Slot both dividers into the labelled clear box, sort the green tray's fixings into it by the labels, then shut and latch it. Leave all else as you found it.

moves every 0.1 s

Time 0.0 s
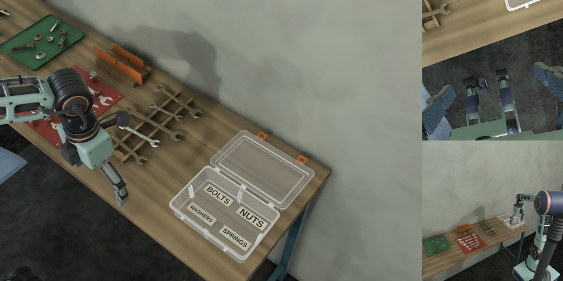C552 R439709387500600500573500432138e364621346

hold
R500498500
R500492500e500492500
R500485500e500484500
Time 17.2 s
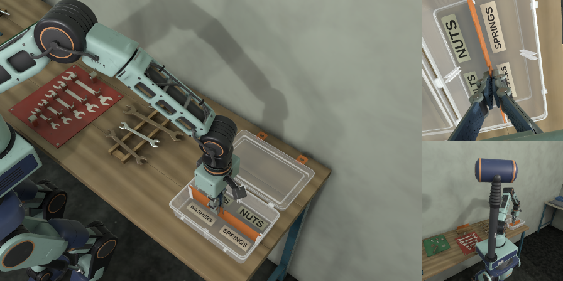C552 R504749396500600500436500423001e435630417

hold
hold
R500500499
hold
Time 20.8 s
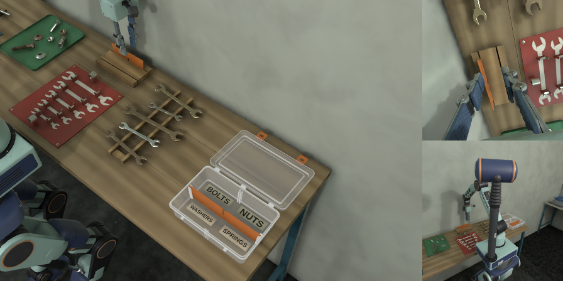C552 R434727527500600500437500422036e389609468

R483502533
R487501524
R494501512
R498501504
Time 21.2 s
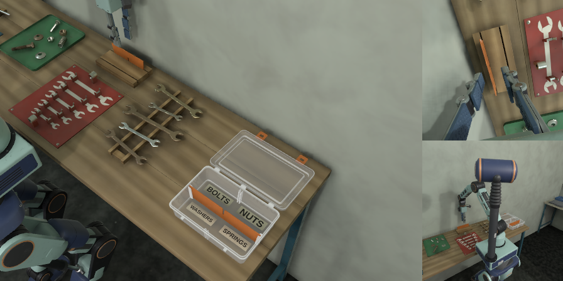C552 R430728536501600500437500422036e387613474

hold
hold
R504509499501500500500
R507518499502500499500
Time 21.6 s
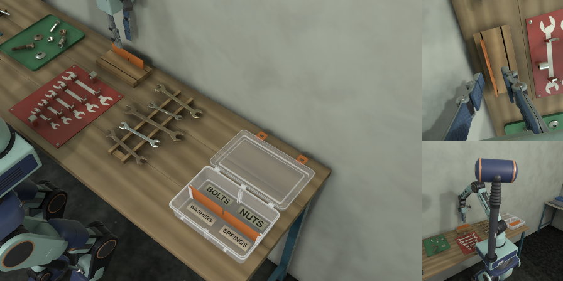C552 R431730536501600501437501422036e388613474

R509527498502501499500
R508530499502501499500
R505530500
R502525500501500499500
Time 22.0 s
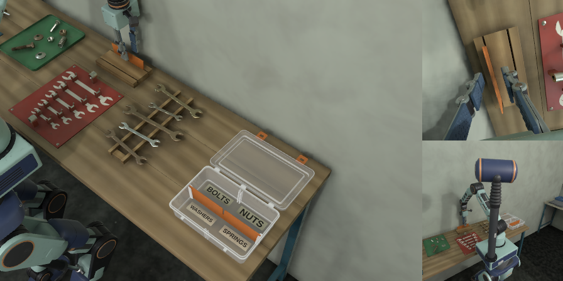C552 R434741536502600503437503423036e391618478

R501517500
R500511500
R500505501
hold
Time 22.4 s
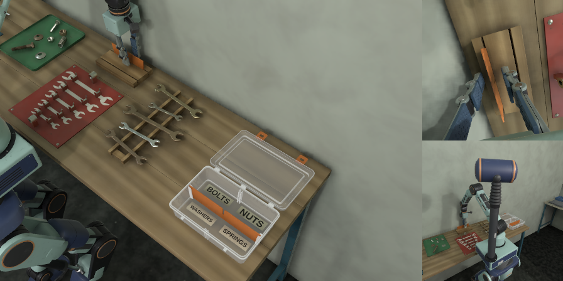C552 R434747536502600504437504423036e392620480

R500500500
hold
R500500500500500500464
hold
hold
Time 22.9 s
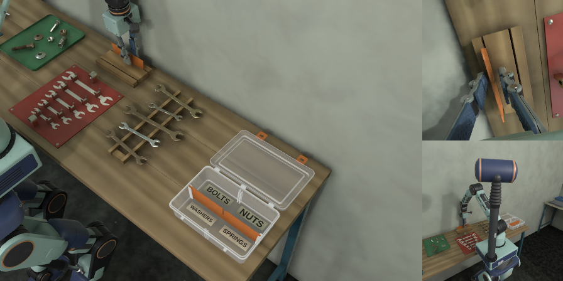C552 R434747536502600504437504423018e392620480

hold
hold
hold
hold
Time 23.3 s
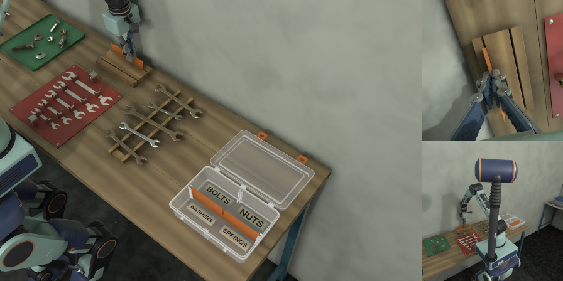C552 R434747536502600504437504423001e392620480

hold
R500487500
R500473500
R501460498500499500500
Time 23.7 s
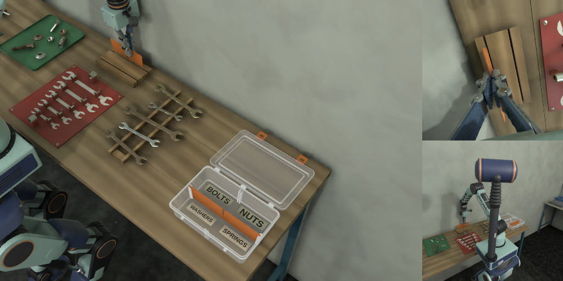C552 R434739536502600504437505423001e391617478

R504455493499498500500
R513463478498493501500
R521478462498488502500
R526492452498485502500
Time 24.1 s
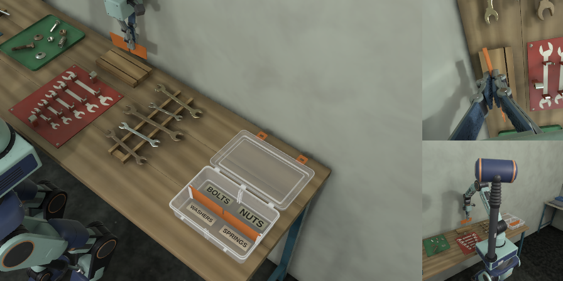C552 R440726524501600502447503415001e390610468

R527499450498484501500
R527501451498484501500
R527501451498485501500
R527500451498485500500
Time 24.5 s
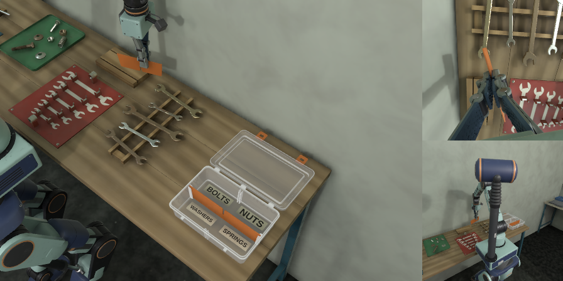C552 R452726503499600500469500405001e396607458

R527500450499484500500
R527500451500484500500
R527501451500484500500
R527500451499484499500
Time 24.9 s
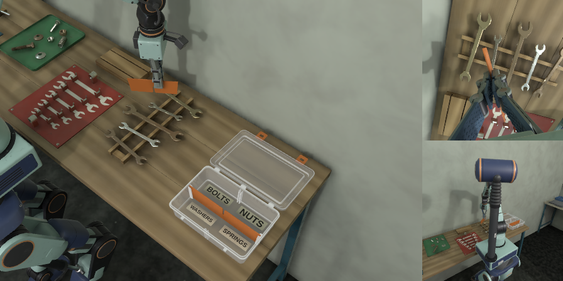C552 R464726481500600501492501400001e401605449

R527500450499484499500
R527500450499484500500
R527500451500484500500
R527500451500484500500
